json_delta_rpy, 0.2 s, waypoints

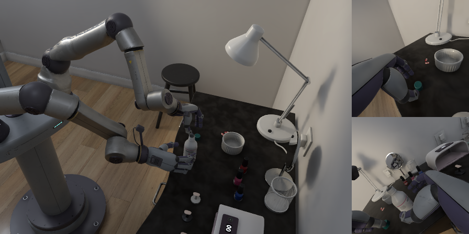R 671 243 838, 13 92 -38, 99 -14 0, 68, tips 17 9 137, 26 93 138, 5 93 138, -16 94 134. L 622 394 810, 31 7 -95, 5 -100 -6, 44, tips 16 -21 137, 25 -82 138, 5 -82 138, -11 -31 88. Camera 1032 -367 1631, -42 62 -66, 81 59 5

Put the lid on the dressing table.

{"right": {"position": {"x": -12.3, "y": -37.7, "z": 18.0}, "rotation": {"roll": 0.0, "pitch": 0.0, "yaw": 0.2}, "thumb": {"thumb_x": 0.2, "thumb_y": -0.4, "thumb_z": 0.2}, "index": {"index_x": -0.3, "index_y": 0.2, "index_z": 0.0}, "ring": {"ring_x": -0.1, "ring_y": 0.2, "ring_z": 0.0}}, "left": {"position": {"x": -20.2, "y": -5.1, "z": 29.0}, "rotation": {"roll": 0.0, "pitch": 0.1, "yaw": 0.0}, "thumb": {"thumb_x": 0.1, "thumb_y": 0.8, "thumb_z": 0.0}, "index": {"index_x": 0.0, "index_y": -0.1, "index_z": 0.0}, "middle": {"middle_x": 0.0, "middle_y": 0.0, "middle_z": -0.1}, "ring": {"ring_x": 0.0, "ring_y": -0.3, "ring_z": 0.1}}}
